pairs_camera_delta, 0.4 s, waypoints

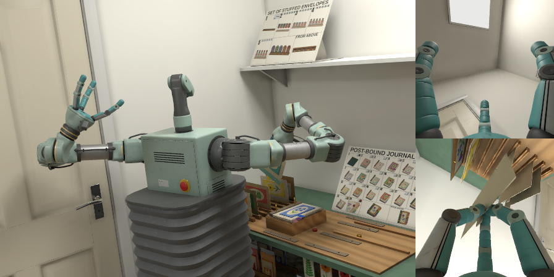R 297 68 2151, -24 74 63, -81 21 -55, 0, tips 0 -7 146, 5 4 146, -5 4 146. L -348 -159 1562, 55 -83 1, 83 55 2, 142, tips 0 82 147, 71 -41 147, -71 -41 147. Base. Camera 756, -11 -98 -17

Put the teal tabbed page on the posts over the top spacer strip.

R: position x=+30 y=+13 z=-76 rotation rx=+3.7 ry=+9.8 rz=+27.6 grip=+25 thumb thumb_x=+0 thumb_y=+22 thumb_z=-14 index index_x=-25 index_y=-16 index_z=-23 middle middle_x=+26 middle_y=-16 middle_z=-23 | L: position x=+0 y=+0 z=+0 rotation rx=+0.0 ry=+0.0 rz=-0.1 | base forward=+0 left=+0 turn_left=+0.0
